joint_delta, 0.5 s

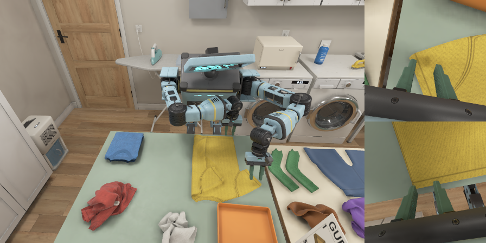R joints 122 -10 -87 103 91 -92 113, 309 130 44, 0 1 -100, 0 -100 -1, 30. L joints 133 41 -105 97 78 -69 59, 619 219 43, 37 1 -93, -1 -100 -1, 33. Torso joints 343. Base. Camera 1244 -86 869, -78 -5 -62, -6 100 -1

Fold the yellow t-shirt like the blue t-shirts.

R483487480490478515502500 L483500496502479515510500
